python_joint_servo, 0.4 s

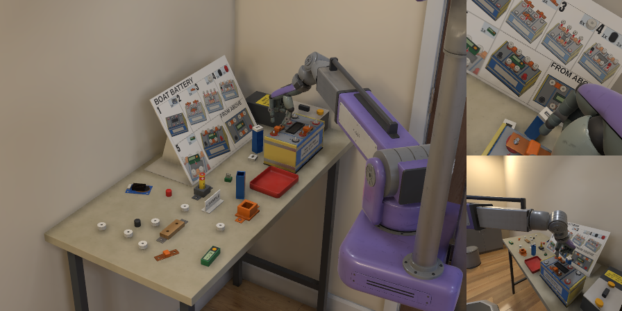R joints 51 90 166 32 -72 -44, 565 -462 145, -2 20 -98, 99 -14 -5, 11, tips 15 26 122, 15 69 123, 7 35 83, -9 31 77, -18 32 67. Torso joints 697. Base. Camera -220 1504 1245, 37 -78 -50, -90 -44 0
arm.servo_j([0.890, 1.567, 0.166, 0.551, -1.262, -0.770])
arm.gripper.move(0.011)
arm.move_thumb(0.015, 0.026, 0.122)
arm.move_index(0.015, 0.069, 0.123)
arm.move_middle(0.007, 0.035, 0.083)
arm.move_ring(-0.009, 0.031, 0.077)
arm.move_little(-0.018, 0.032, 0.067)
torso.move(0.697)
base.move(0.000, 0.000, 0.000)

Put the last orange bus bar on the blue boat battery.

arm.servo_j([0.876, 1.574, 0.160, 0.546, -1.261, -0.754])
arm.gripper.move(0.009)
arm.move_thumb(0.015, 0.028, 0.121)
arm.move_middle(0.007, 0.036, 0.086)
arm.move_little(-0.018, 0.033, 0.071)
